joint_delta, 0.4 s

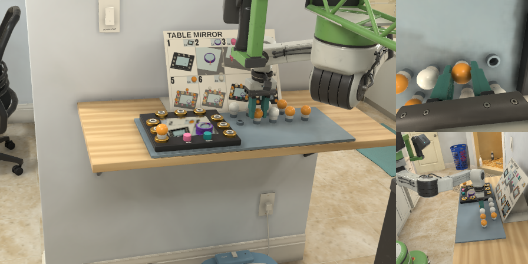R joints 51 92 -103 112 87 -77 61, 835 -36 45, 0 0 -100, 0 100 0, 33. Torso joints 398. Base. Camera -710 668 730, 87 -28 -41, -28 -96 5

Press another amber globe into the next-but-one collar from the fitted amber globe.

R502533531508542484499467 B500500500
